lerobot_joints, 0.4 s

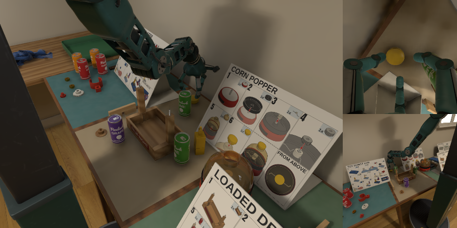R joints -24 32 55 -17 -50 -154, 582 198 851, 0 0 -100, -100 -8 0, 66, tips 0 -42 152, 35 20 152, -36 21 153. Torso joints 764. Base. Camera -111 -481 1455, 51 61 -60, 77 -64 -1
{"j1.pos": -24.2, "j2.pos": 32.4, "j3.pos": 54.8, "j4.pos": -16.7, "j5.pos": -50.1, "j6.pos": -153.8, "grip.pos": 45, "thumb_x.pos": 0.0, "thumb_y.pos": -41.6, "thumb_z.pos": 152.2, "index_x.pos": 35.4, "index_y.pos": 20.4, "index_z.pos": 152.0, "middle_x.pos": -35.9, "middle_y.pos": 20.7, "middle_z.pos": 152.5, "t1.pos": 763.9, "forward.pos": 0.0, "left.pos": 0.0, "turn_left.pos": 0.0}

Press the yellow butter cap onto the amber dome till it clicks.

{"j1.pos": -24.2, "j2.pos": 31.9, "j3.pos": 58.5, "j4.pos": -16.0, "j5.pos": -53.0, "j6.pos": -154.8, "grip.pos": 45, "thumb_x.pos": 0.0, "thumb_y.pos": -41.6, "thumb_z.pos": 152.2, "index_x.pos": 35.6, "index_y.pos": 20.4, "index_z.pos": 152.0, "middle_x.pos": -36.2, "middle_y.pos": 20.6, "middle_z.pos": 152.5, "t1.pos": 752.7, "forward.pos": 0.2, "left.pos": 0.0, "turn_left.pos": 0.0}
